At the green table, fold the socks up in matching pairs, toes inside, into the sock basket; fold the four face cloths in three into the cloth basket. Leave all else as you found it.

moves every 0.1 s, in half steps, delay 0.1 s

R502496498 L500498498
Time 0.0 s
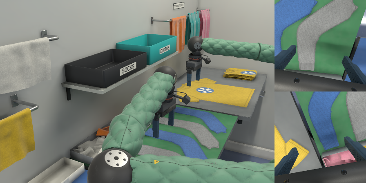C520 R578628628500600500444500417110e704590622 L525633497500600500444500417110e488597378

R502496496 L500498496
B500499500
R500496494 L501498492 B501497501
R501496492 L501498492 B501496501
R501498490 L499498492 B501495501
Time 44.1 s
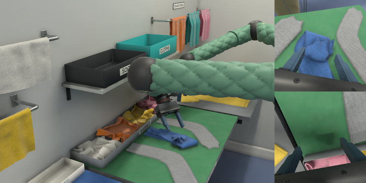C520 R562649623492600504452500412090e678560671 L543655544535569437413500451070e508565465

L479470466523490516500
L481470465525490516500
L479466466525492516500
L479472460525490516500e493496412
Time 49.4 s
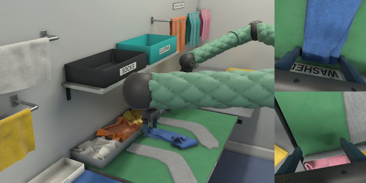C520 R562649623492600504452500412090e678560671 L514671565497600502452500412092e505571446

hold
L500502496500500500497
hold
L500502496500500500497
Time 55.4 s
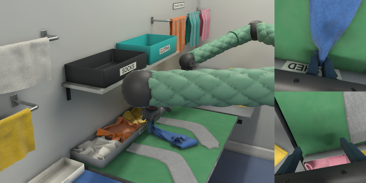C520 R562649623492600504452500412090e678560671 L515669565494600505449501414009e504569445

L519452482517512517500
L524456478517514517500
L528458474517514517500
L532460469517512515500
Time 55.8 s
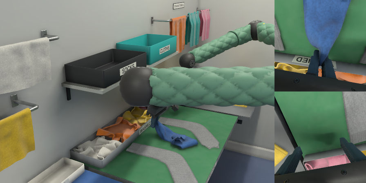C520 R562648623492600504452500412090e678560671 L519660561483597518441505419008e504564435

L537464465517512515500
L541468463517512517500e502498456
L545472458517514517500e502498452
L547476458517514517500e504504454
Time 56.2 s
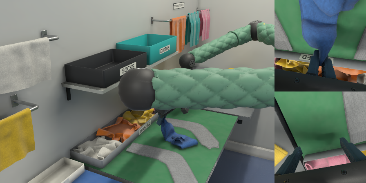C520 R562649623492600504452500412090e678560671 L527653554474591532434508425008e504562424

L547478456517514517500e506512453
L548490454515512515500
L549488456517512515500
L547498458517514515500
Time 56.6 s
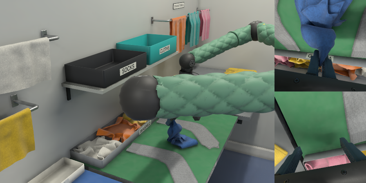C520 R562648623492600504452500412090e678561671 L536649545468583545426508433008e505564412

L547504458517514517500e510540453
L543506460517512517500e511538457
L539510465517512517500
L535518467517514517500
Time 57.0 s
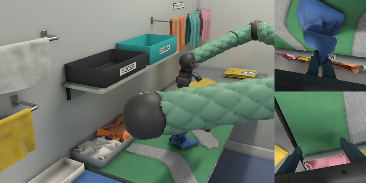C520 R562649623492600504452500412090e678560671 L545650537463573558420507441008e507571402

L530520471517514517500
L524524476517512517500
L520528480517512517500e517548464
L515530487517514517500
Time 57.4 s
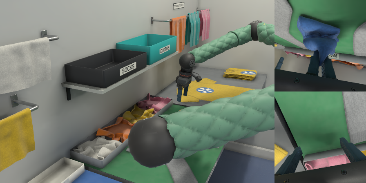C520 R562649623492600504452500412090e678561671 L551656532461560570414504449008e511583391

L509530491515512515500
L505522494509508509500
L504506496504504504500
hold
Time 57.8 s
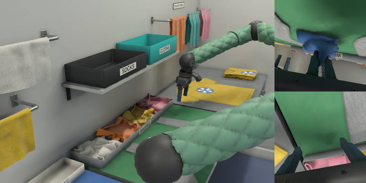C520 R562649623492600504452500412090e678561671 L553661530462550577410500456008e514592385

hold
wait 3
L500500498
hold
hold
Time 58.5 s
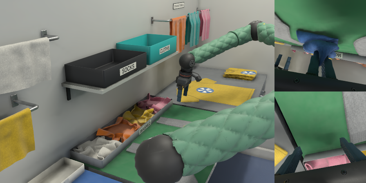C520 R562649623492600504452500412090e678561671 L553661530462550578410500456008e514592385

hold
L502498500500500500540
L502498500500500500540
L502498498500500500540
L500498498500500502540
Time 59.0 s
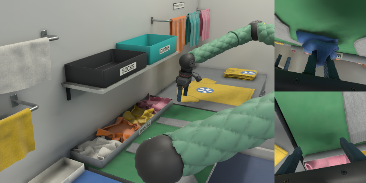C520 R562649623492600504452500412090e678561671 L553661530462550578410500456027e514592385

L500498498500500502532
hold
hold
hold
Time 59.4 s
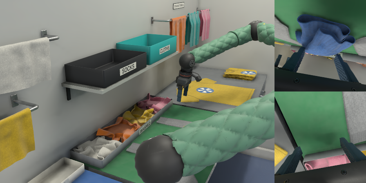C520 R562649623492600504452500412090e678561671 L552661530461550578410500456070e514592385

hold
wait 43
L505484492494500497540
L509470487487500493500
L509464485483500491500e483434515
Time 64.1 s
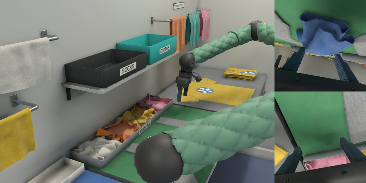C520 R562649623492600504452500412090e678561671 L553659529462553576410500456070e514591385

L507468489479500490500e482434520
L502476498477498488500e479432534
L500486504475498486500
L501492508473498484500
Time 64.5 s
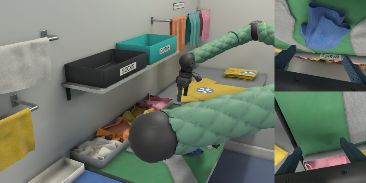C520 R562649623492600505452500412090e678561671 L554654528467566567411501455110e511578389

L501494508470496482500
L499494508470496482500
L501494508470496482500
L501494508471496484500e487434565
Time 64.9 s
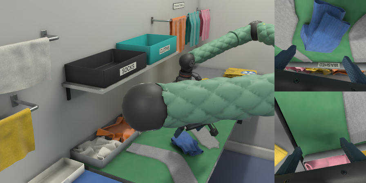C520 R562649623492600504452500412090e678561671 L553653530474582551412502453110e507565400

L501494508469496485500
L501492508468498483500
L501492508470498482500
L500490506472496482500
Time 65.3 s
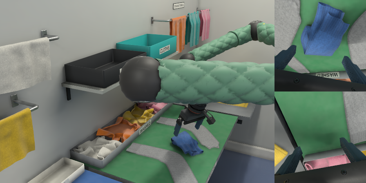C520 R562649623492600504452500412090e678560671 L553652532484594531413502450110e505552413

L500492506473496484500
L500494502481498490500e499480538
L502496500
hold
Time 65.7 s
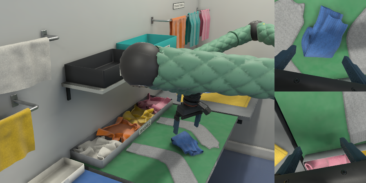C520 R562649623492600504452500412090e678560671 L553651534493599515414502448110e505546422

hold
L502518496492502497500
L502538496483504491500
L502546496479504490500
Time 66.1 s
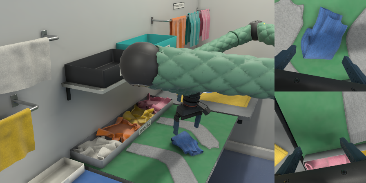C520 R562648623492600505452500412090e678560671 L554654533495599511414501449110e505546424

L500542496483504491500e497520542
L500540496490502495500
L502536496494502498500
L502534496
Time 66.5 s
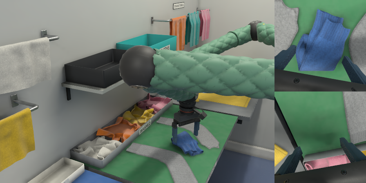C520 R562649623492600504452500412090e678560671 L553663533500600501413500451110e505549431

L502532498
L500524498
L500516498
L502512498
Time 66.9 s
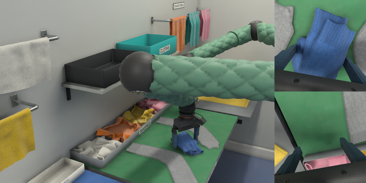C520 R562649623492600504452500412090e678560671 L553669533500600500413500451110e504554434

L502510498
L502506498
hold
hold
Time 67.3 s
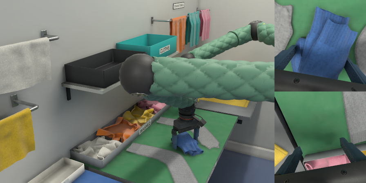C520 R562648623492600504452500412090e678560671 L553671533500600501413501451109e504555433

L502504496498500500497
hold
hold
hold
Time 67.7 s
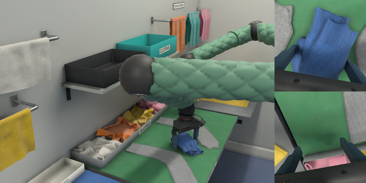C520 R562649623492600504452500412090e678560671 L554671533502600501413502451107e504556433

L500504496498500504497
hold
L498504496498500502497
hold
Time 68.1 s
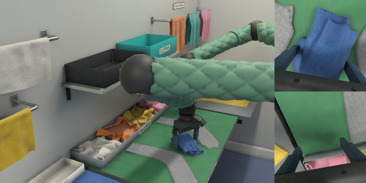C520 R562649623492600504452500412090e678560671 L554671533501600501413502452101e504556433

L498504494498498504497
hold
L498504494496500502497
L498504496496500502500
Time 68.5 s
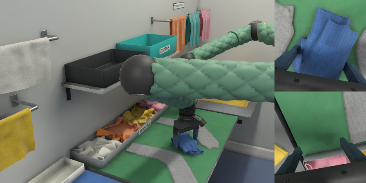C520 R562649623492600504452500412090e678560671 L554671533501600501413502451096e504556433

L498504496498500504497
L498504494
L498504494498500504497
hold
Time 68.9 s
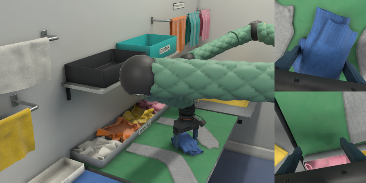C520 R562649623492600504452500412090e678560671 L554671534501600502413502452092e504556433

L498504494496498502497
Le502500520
L498504494496500504497
hold
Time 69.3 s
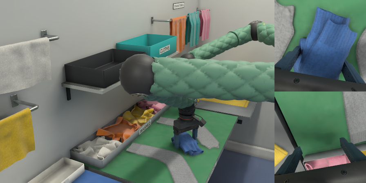C520 R562649623492600504452500412090e678560671 L554671533502600501413502451087e504556433

L498504494498500502497
hold
L498504494498500502497
hold
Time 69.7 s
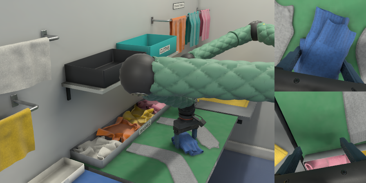C520 R562649623492600504452500412090e678561671 L554671533502600501413502451083e504555433

L498504496496500504497
hold
L498504496498498502497
L498504494498498502500
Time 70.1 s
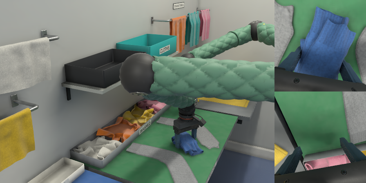C520 R562649623492600504452500412090e678561671 L554671534501600501412501452078e504555434

L498504494498500504497
hold
L500504496498500502497
hold
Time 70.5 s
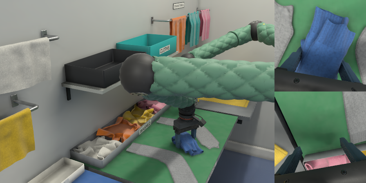C520 R562649623492600504452500412090e678561671 L554671533501600501412501452073e504555433

L498504494498498502497
hold
L500504496498500502497
L500504496
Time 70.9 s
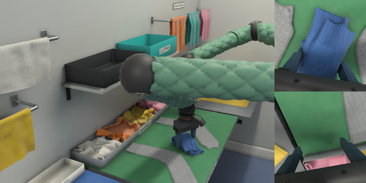C520 R562649623492600504452500412090e678561671 L554671533501600501413502451068e504555433

L498504496498500502497
hold
L500504494498498504497
hold
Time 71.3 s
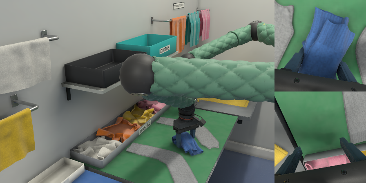C520 R562649623492600504452500412090e678561671 L554671534501600501413502452064e504555433

L498504494498500502497
hold
L498506494498500502497
hold
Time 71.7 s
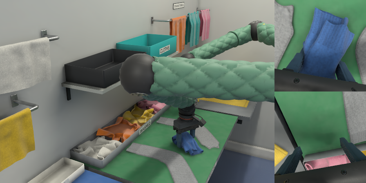C520 R562649623492600504452500412090e678561671 L554671533501600501413502451059e504555433

hold
L500504496496500502497
hold
L498506494498500502497
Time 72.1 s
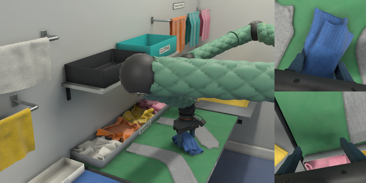C520 R562649623492600504452500412090e678561671 L554671534501600501413501452056e504555433

hold
hold
hold
L498504494498498502497
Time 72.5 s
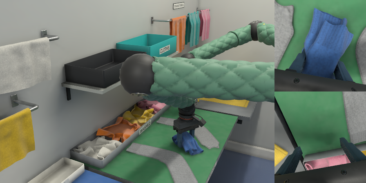C520 R562649623492600504452500412090e678561671 L554671533501600501412502452054e504555433

L500502494
L500502496498500502497
hold
L498502496498500502497
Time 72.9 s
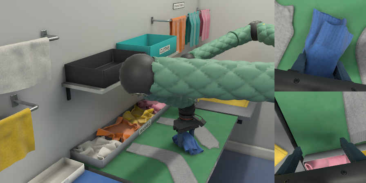C520 R562649623492600504452500412090e678561671 L554671533501600501413502451050e504556433

hold
L500502496498500502497
hold
L500502494498500502497
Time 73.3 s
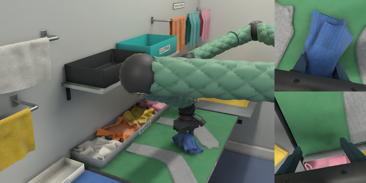C520 R562649623492600504452500412090e678561671 L554671533501600501413501452045e504555433

hold
L500502496498500502497
hold
L500502496500500502497
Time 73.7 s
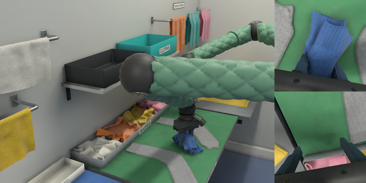C520 R562649623492600504452500412090e678561671 L554671533501600500412501452040e504555434

hold
L498502494498498500497
hold
L500502496
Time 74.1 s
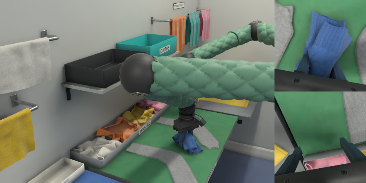C520 R562649623492600504452500412090e678561671 L553671533501600500413501451036e504555433

hold
hold
L500500496500500502497
L500486496
L500470496500500502497
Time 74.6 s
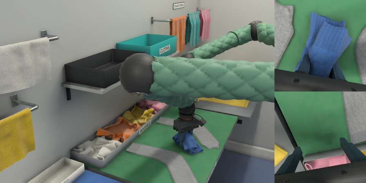C520 R562649623492600504452500412090e678561671 L554670533501600500413501451033e504555434

L500460496e502474498
L502456498
L500452498
L498448498498498500500
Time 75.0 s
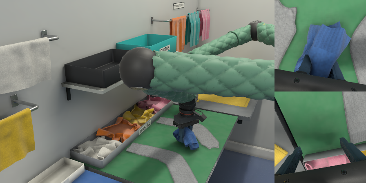C520 R562649623492600504452500412090e678560671 L553664533500600501413500451031e505550432

L490432497498494500500
L484420495500490500500e506460473
L478410496502488500500e510454469
L478404496500488500500e510454471
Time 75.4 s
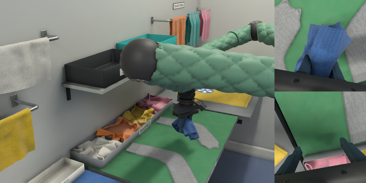C520 R562649623492600504452500412090e678560671 L551650533500600500415500448031e506543428

L478402496500486500500e512456473
L476402498500486500500e512456475
L476404498500486498500e512462473
L476404496500486498500e514462477
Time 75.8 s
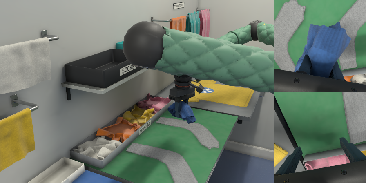C520 R562649623492600504452500412090e678561671 L546631533500600500420500440031e508531420

L478406496500486500500
L476400496500486502500
L478404496498488500500e513466485
L476402496500486500500e515464487
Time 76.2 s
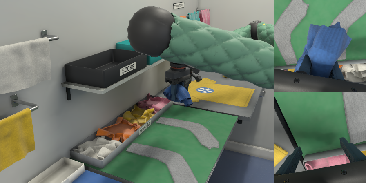C520 R562649623492600504452500412090e678561671 L541611532500600500427500432031e512523414

L476404498500486500500e515466489
L474404498500486502500e515466491
L470408500500486502500e514470495
L466412503502486504500e512472497
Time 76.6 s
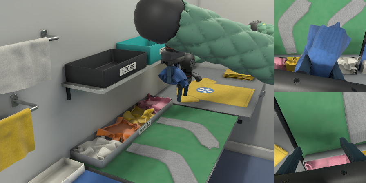C520 R562649623492600504452500412090e678561671 L536591532500600500434500425031e516514409

L464414507504486504500e512474501
L462414507504486506500e510476505
L464414507502486506500e511476509
L462414507502486506500e511474511
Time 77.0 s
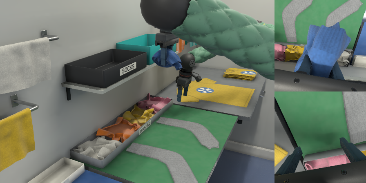C520 R562649623492600504452500412090e678561671 L528573534497600502442500419031e520507407

L463412509504486506500e511474513
L466420507504486506500e509476513
L480450502e505486514
L492480499
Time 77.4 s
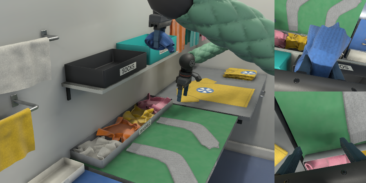C520 R562649623492600504452500412090e678560671 L520556536493600504451500413031e523500407

hold
hold
hold
hold
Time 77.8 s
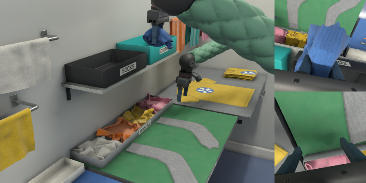C520 R562649623492600504452500412090e678561671 L519553537492600504452500413031e524499407

L504496496
hold
hold
L502498496
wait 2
L473498510
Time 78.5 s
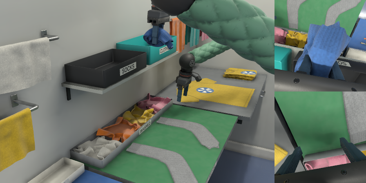C520 R562649623492600504452500412090e678561671 L519553537492600504452500413031e524499407

L442498523
L426500530500498498500e482518550
L426500528e484514549
L428498528500500500500e484514551
